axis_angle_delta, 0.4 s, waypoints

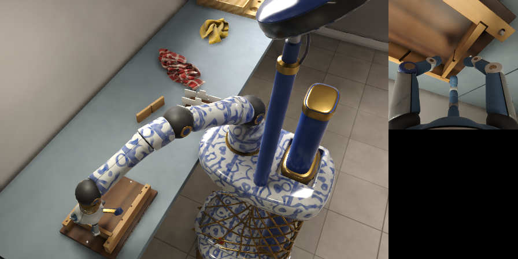R 400 554 91, 25 -2 -97, 3 100 -1, 47, tips 0 -34 146, 26 16 146, -25 16 145. Base. Camera -184 900 1232, 30 -58 -76, -89 -46 -1

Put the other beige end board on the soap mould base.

position: 3.2 -14.3 2.3; rotation: 0.23 0.13 -0.96 21.4; gripper: 5.6; thumb: 0.0 -0.2 0.0; index: 0.5 0.2 0.1; middle: -0.6 0.2 0.1
base: 0.0 0.0 0.0
